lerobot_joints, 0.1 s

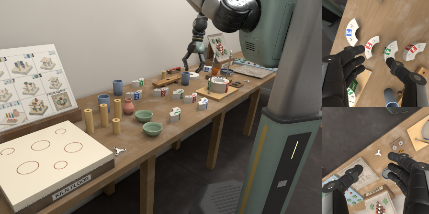R joints -28 138 27 105 -68 37 45, 501 -369 352, 0 0 -100, 0 100 0, 49, tips 0 -35 144, 23 33 146, 0 33 146, -23 33 146. L joints 122 30 -131 125 -66 20 47, 385 209 188, -19 16 -97, 63 78 0, 43, tips 0 31 145, 23 -29 146, 0 -29 147, -23 -29 147. Torso joints 756. Base. Camera -717 753 536, 85 -29 -44, -30 -95 5
{"right_j1.pos": -27.6, "right_j2.pos": 137.7, "right_j3.pos": 27.3, "right_j4.pos": 104.7, "right_j5.pos": -67.8, "right_j6.pos": 36.8, "right_j7.pos": 45.3, "right_grip.pos": 39, "right_thumb_x.pos": 0.0, "right_thumb_y.pos": -34.5, "right_thumb_z.pos": 144.4, "right_index_x.pos": 23.0, "right_index_y.pos": 32.6, "right_index_z.pos": 146.3, "right_middle_x.pos": 0.0, "right_middle_y.pos": 32.6, "right_middle_z.pos": 146.3, "right_ring_x.pos": -23.0, "right_ring_y.pos": 32.6, "right_ring_z.pos": 146.3, "left_j1.pos": 122.3, "left_j2.pos": 29.8, "left_j3.pos": -131.1, "left_j4.pos": 124.9, "left_j5.pos": -65.5, "left_j6.pos": 20.4, "left_j7.pos": 46.6, "left_grip.pos": 34, "left_thumb_x.pos": 0.0, "left_thumb_y.pos": 31.0, "left_thumb_z.pos": 145.1, "left_index_x.pos": 23.0, "left_index_y.pos": -29.0, "left_index_z.pos": 146.4, "left_middle_x.pos": 0.0, "left_middle_y.pos": -29.2, "left_middle_z.pos": 146.7, "left_ring_x.pos": -23.0, "left_ring_y.pos": -28.9, "left_ring_z.pos": 147.0, "t1.pos": 756.5, "forward.pos": 0.0, "left.pos": 0.0, "turn_left.pos": 0.0}

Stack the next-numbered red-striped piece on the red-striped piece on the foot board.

{"right_j1.pos": -27.6, "right_j2.pos": 137.8, "right_j3.pos": 27.3, "right_j4.pos": 104.7, "right_j5.pos": -67.8, "right_j6.pos": 36.9, "right_j7.pos": 45.3, "right_grip.pos": 40, "right_thumb_x.pos": 0.0, "right_thumb_y.pos": -35.0, "right_thumb_z.pos": 144.5, "right_index_x.pos": 23.0, "right_index_y.pos": 33.4, "right_index_z.pos": 146.4, "right_middle_x.pos": 0.0, "right_middle_y.pos": 33.4, "right_middle_z.pos": 146.4, "right_ring_x.pos": -23.0, "right_ring_y.pos": 33.4, "right_ring_z.pos": 146.4, "left_j1.pos": 120.4, "left_j2.pos": 29.9, "left_j3.pos": -130.2, "left_j4.pos": 129.4, "left_j5.pos": -68.4, "left_j6.pos": 15.7, "left_j7.pos": 37.2, "left_grip.pos": 33, "left_thumb_x.pos": 0.0, "left_thumb_y.pos": 31.4, "left_thumb_z.pos": 145.2, "left_index_x.pos": 23.0, "left_index_y.pos": -28.7, "left_index_z.pos": 146.7, "left_middle_x.pos": 0.0, "left_middle_y.pos": -29.3, "left_middle_z.pos": 146.7, "left_ring_x.pos": -23.0, "left_ring_y.pos": -28.8, "left_ring_z.pos": 147.0, "t1.pos": 755.9, "forward.pos": 0.0, "left.pos": -0.1, "turn_left.pos": 0.0}
